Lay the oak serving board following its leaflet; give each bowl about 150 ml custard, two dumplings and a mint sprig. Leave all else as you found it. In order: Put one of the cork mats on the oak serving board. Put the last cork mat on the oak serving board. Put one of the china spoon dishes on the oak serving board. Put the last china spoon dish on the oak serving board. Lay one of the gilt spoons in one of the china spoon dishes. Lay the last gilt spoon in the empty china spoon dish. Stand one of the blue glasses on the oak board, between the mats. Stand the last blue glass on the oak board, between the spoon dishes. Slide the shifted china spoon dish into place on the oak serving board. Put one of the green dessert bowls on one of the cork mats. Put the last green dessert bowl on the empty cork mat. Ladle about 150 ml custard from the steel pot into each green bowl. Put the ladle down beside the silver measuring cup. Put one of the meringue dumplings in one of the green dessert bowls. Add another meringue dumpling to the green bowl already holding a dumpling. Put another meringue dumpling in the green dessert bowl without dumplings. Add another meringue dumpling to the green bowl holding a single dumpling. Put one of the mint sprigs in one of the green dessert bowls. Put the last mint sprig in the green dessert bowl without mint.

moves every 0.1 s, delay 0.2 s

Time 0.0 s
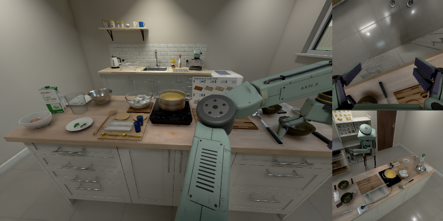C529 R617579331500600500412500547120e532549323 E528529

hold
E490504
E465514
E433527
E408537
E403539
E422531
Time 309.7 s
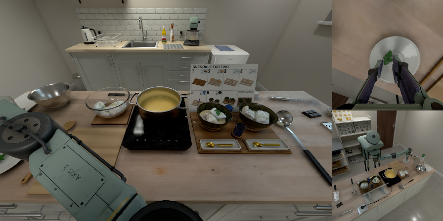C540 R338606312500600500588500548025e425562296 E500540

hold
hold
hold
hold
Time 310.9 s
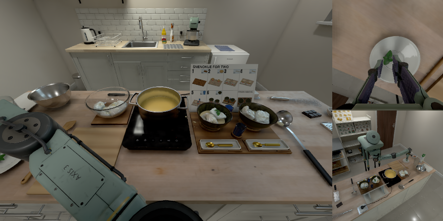C540 R338606312500600500588500548025e425562296 E500540

R500512501500501500500
R500512501500501500500
R500511500
R500509500
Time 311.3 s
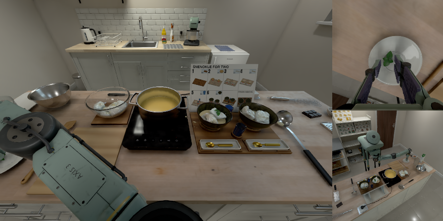C540 R338610312500600500588500547034e426564298 E500540

R500506500
R500504500
R500504500
hold
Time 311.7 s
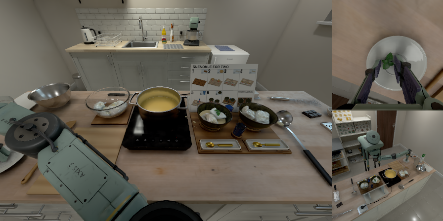C540 R338613312500600500588500547034e426565299 E500540

hold
hold
hold
hold
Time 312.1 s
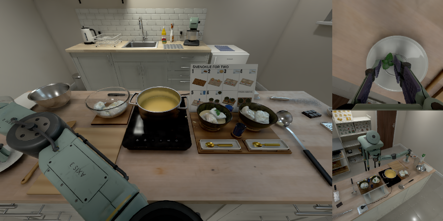C540 R338613312500600500588500547034e426565299 E500540

R500501501
R500499501
R500499501500498500500
R500500501500496500500
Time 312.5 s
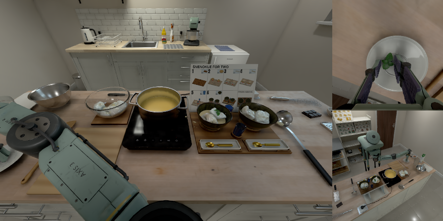C540 R338612312500600500588500547034e426565299 E500540

R500503501500496500500
R500504500
R500504500
hold
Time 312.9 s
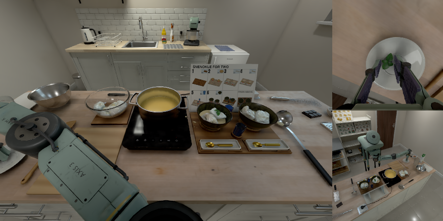C540 R338612312500600500586500551034e427565299 E500540

hold
R500503500
hold
R500503500500500499490
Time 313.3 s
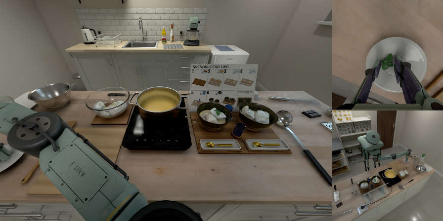C540 R338613312499600500586501551034e427565299 E500540

hold
hold
hold
hold
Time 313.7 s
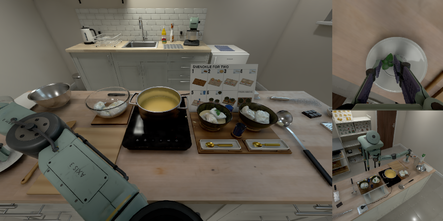C540 R338613312500600500586500551029e426565299 E500540

R500503500500500500495
hold
R500501501
R500500501
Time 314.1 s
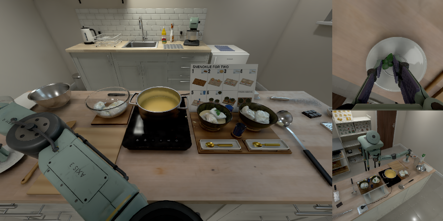C540 R338613312499600500586501551027e427565300 E500540

R500498500
R500496500
R500493500
R500489500
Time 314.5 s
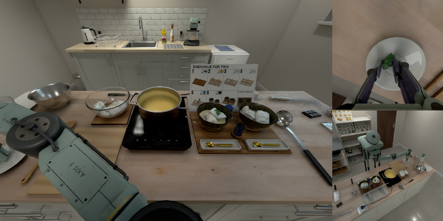C540 R338612312500600500586500551027e426565299 E500540

R500486500
R500486500
R500490500
hold
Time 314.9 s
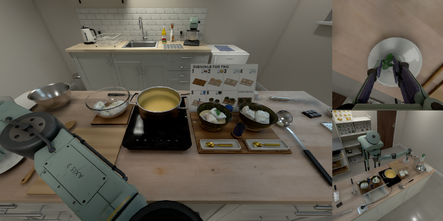C540 R338607312500600500586500551027e426563297 E500540

hold
hold
hold
hold
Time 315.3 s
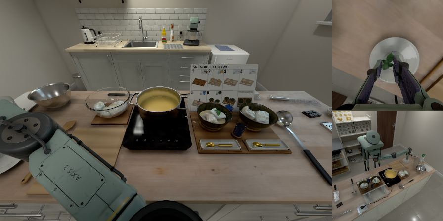C540 R338606312500600500586500551027e425562296 E500540

hold
hold
hold
hold
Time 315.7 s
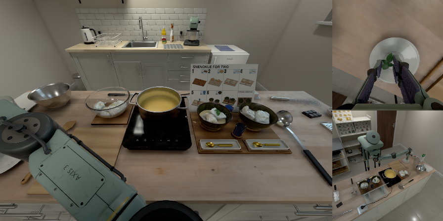C540 R338606312500600500586500551027e425562296 E500540

hold
hold
hold
hold
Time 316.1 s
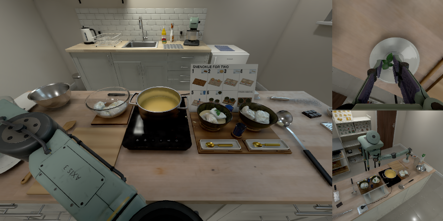C540 R338606312500600500586500551027e425562296 E500540

hold
hold
hold
hold
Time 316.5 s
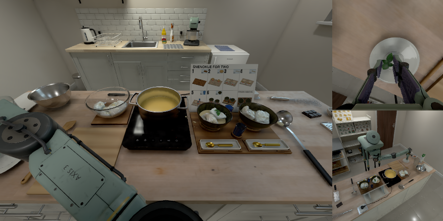C540 R338606312500600500586500551027e425562296 E500540

hold
hold
hold
hold
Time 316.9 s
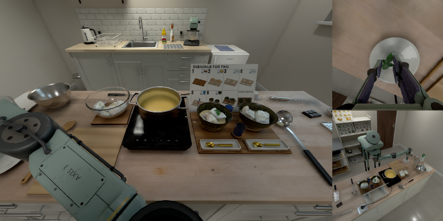C540 R338606312500600500586500551027e425562296 E500540

hold
hold
hold
hold
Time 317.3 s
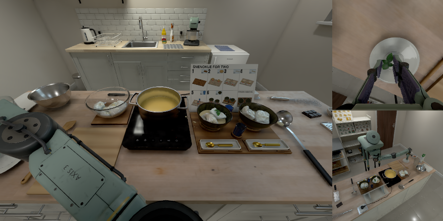C540 R338606312500600500586500551027e425562296 E500540

hold
hold
hold
hold
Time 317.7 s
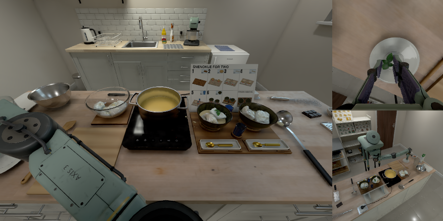C540 R338606312500600500586500551027e425562296 E500540

hold
hold
hold
hold
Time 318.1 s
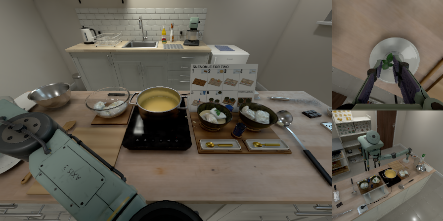C540 R338606312500600500586500551027e425562296 E500540

hold
hold
hold
hold
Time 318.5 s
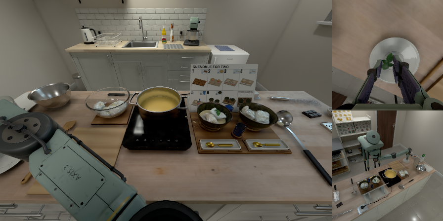C540 R338606312500600500586500551027e425562296 E500540

hold
hold
hold
hold
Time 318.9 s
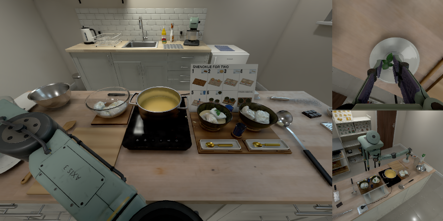C540 R338606312500600500586500551027e425562296 E500540

R506496500
R514493500
R527491502
R537492503
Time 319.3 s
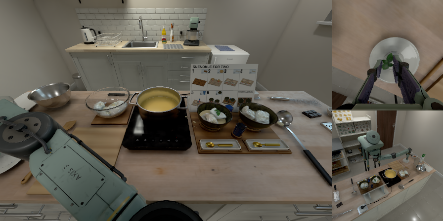C540 R340605312500600500586500551027e429561300 E500540

R546493503
R552494502500501499500
R556495503
R556495504499500498500
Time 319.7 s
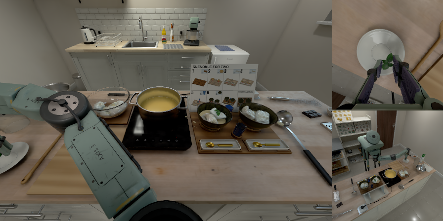C540 R355602313499600501586500551027e448555317 E500540

R556496504
R554496504
R554496504500500498500
R554496505
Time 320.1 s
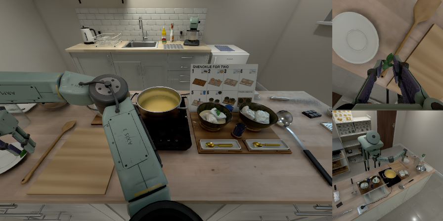C540 R378600314500600501586500551027e469552327 E500540

R555495506
R554495506
R555495506e552500505
R555496506500500499500e552502502
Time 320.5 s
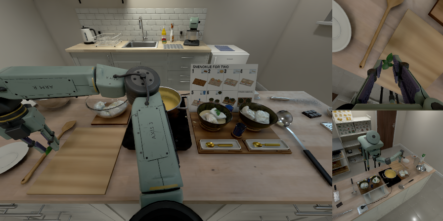C540 R400598316500600502586499551027e490549331 E500540

R553496507e551503499
R554495507500500498500e552503496
R554495507e551504493
R554495507e552507491
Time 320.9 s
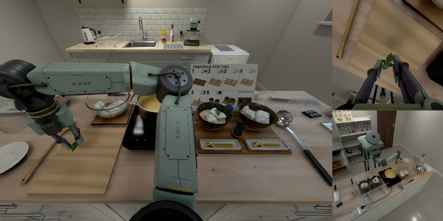C540 R422596318501600502586498551027e512550331 E500540

R554495508
R555495508500500499500
R555495508
R554495508e549504474
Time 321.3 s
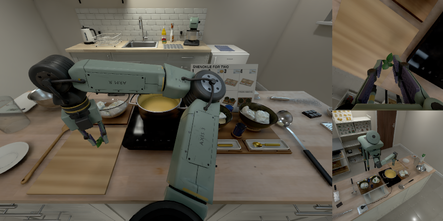C540 R444595321501600502586498551027e534553326 E500540

R554495508500500498500e549499468
R554495508e546500465
R554494509e545498459
R552495509500500499500e540498458
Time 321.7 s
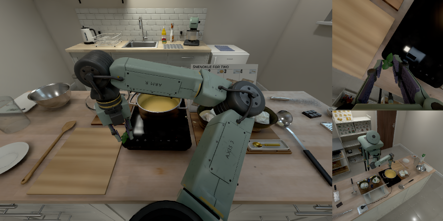C540 R467593324503600503586496551027e555555313 E500540

R553494509e538495452
R553495509e533499454
R553495509e528496452
R554495510501500499500e524498454
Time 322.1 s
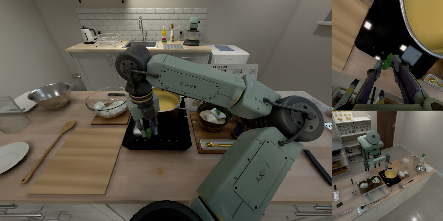C540 R488590327503600503586496551027e570554294 E500540

R553495509e518495455
R553495510e516501460
R554495510e512499462
R552496510500500499500e508496465
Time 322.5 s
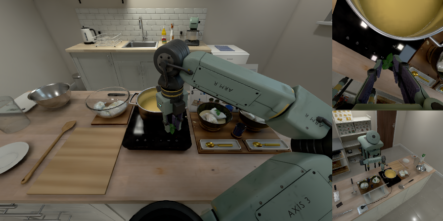C540 R511588331503600504586495551027e579554275 E500540

R552495510e506497470
R552495510501500498500e503494471
R553496511e502495476
R554495511
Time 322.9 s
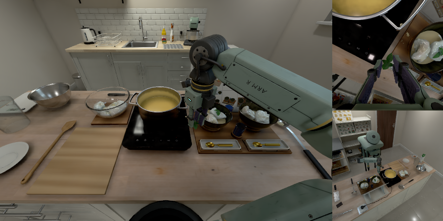C540 R532586335504600504586495551027e582553262 E500540

R553495511
R552496512501501499500
R553496512e498493490
R553496511e496488492
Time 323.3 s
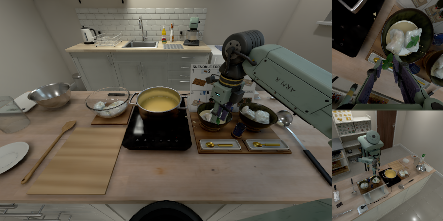C540 R554584339504600505586494551027e583554257 E500540

R552495511e498495498
R552495512501500499500
R552496512
R552495512
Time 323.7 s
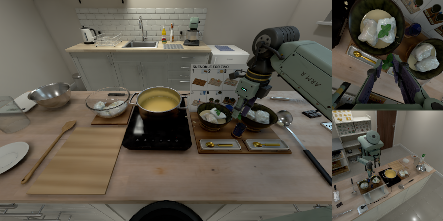C540 R576582343505600505586493550027e583552256 E500540

R548496511501500498500
R541497510
R533497508
R526498507
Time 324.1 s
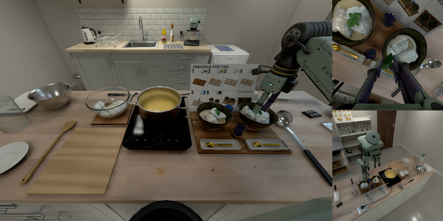C540 R597581347505600506586492550027e582553261 E500540

R517499506
R511499504
R506499502
R503500501
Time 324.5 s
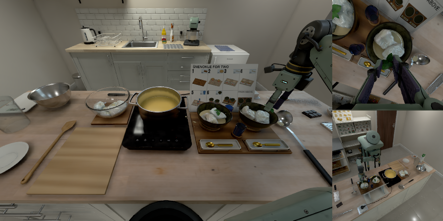C540 R607580350506600506586492550027e581552265 E500540

R502500501
R502500501
hold
hold
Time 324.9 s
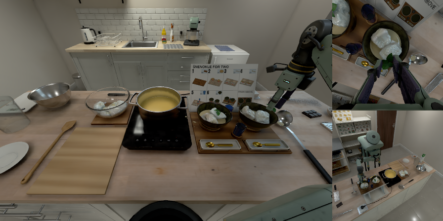C540 R609580350506600506586491550027e581552266 E500540

hold
hold
hold
hold
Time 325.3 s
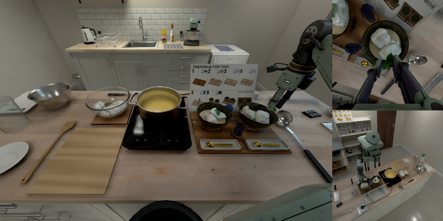C540 R609580350507600506586491550027e581552266 E500540

hold
hold
hold
hold
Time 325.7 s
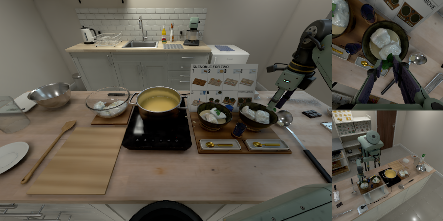C540 R609580350506600506586491550027e581552266 E500540

hold
hold
hold
R501509505
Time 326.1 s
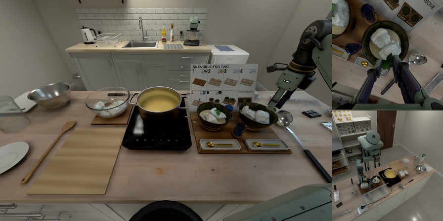C540 R609580350506600506586491550027e581552266 E500540

R502518510
R502524511
R501525509
R500520506
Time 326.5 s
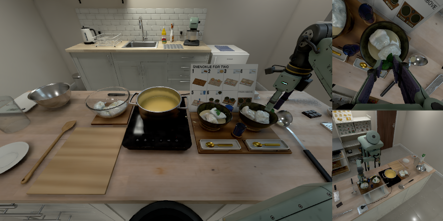C540 R609584353506600506586492550027e582555268 E500540

R500515503
R500509501
R501506499
hold
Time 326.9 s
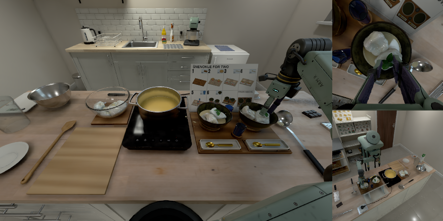C540 R609592355507600506586491550027e583559268 E500540

R500501500
hold
hold
hold
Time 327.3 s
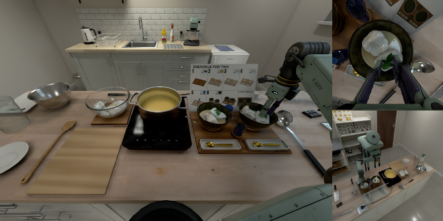C540 R610593355506600506586491550027e583559267 E500540

hold
hold
hold
R500500500500500500519
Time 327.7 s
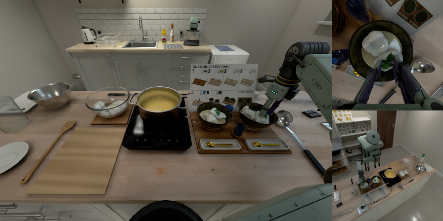C540 R610593355506600506586491550027e583559267 E500540

hold
hold
hold
hold
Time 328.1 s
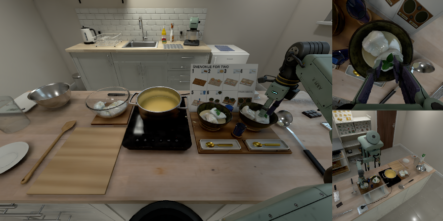C540 R610593355506600506586491550036e583559267 E500540

hold
R500497500
R498488499
R494478495502500500500
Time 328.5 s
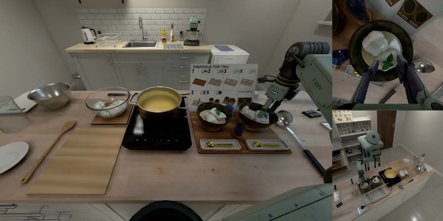C540 R610593355506600506586491550046e583559268 E500540

R484471487506500500500
R476468479510500500500
R469466474514500500500
R465465472517500501500
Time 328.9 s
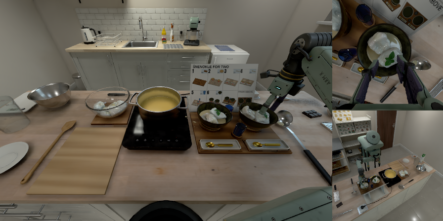C540 R605584351507599512586488549046e583555259 E500540

R463465471518499501500
R464464471517499501500
R469467475514500501500
R474472480511500501500
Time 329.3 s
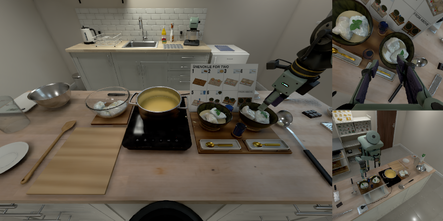C540 R591569340507593535586476546046e583555237 E500540

R480480485508500501500
R488489490505500501500
R493496494
R496501497
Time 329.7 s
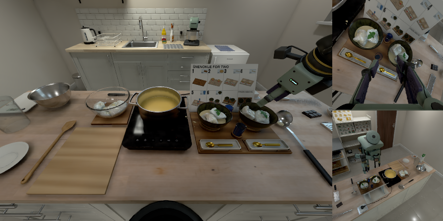C540 R581559332508587548586470541046e582556227 E500540

hold
R500501500
hold
hold
